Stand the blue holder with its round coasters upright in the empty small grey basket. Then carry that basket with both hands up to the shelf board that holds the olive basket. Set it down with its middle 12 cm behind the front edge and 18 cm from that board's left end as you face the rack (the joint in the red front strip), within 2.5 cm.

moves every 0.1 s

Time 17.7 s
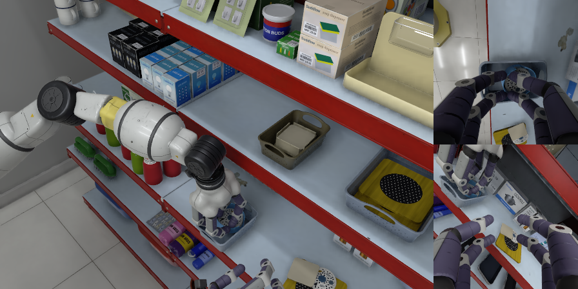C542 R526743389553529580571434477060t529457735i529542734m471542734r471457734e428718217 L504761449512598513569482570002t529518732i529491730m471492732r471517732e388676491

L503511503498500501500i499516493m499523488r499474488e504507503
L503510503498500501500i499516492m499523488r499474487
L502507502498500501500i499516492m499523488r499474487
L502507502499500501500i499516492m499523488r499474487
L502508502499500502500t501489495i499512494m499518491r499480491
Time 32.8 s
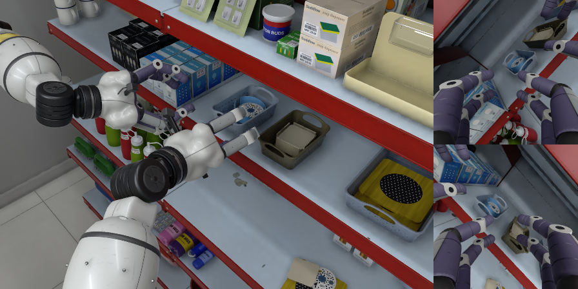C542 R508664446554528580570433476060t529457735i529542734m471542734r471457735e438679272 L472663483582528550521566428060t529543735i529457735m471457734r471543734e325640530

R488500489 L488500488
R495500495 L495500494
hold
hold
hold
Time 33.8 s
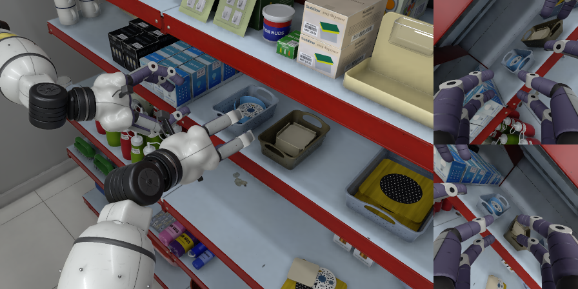C542 R506664444553529580571434477060t529457735i529542734m471542734r471457735e437679269 L470663481581530550520566428060t529543735i529457735m471457734r471543734e325639528

hold
hold
hold
hold
hold
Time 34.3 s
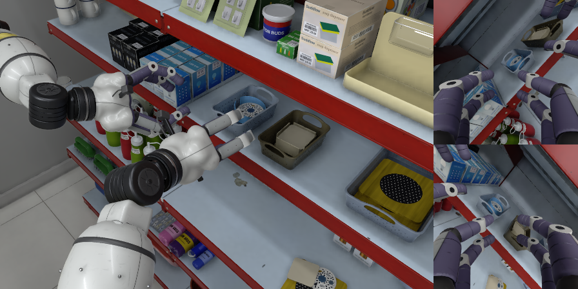C542 R506664444553529580571434477060t529457735i529542734m471542734r471457735e437679269 L470663481581530550520566428060t529543735i529457735m471457734r471543734e325639528

done
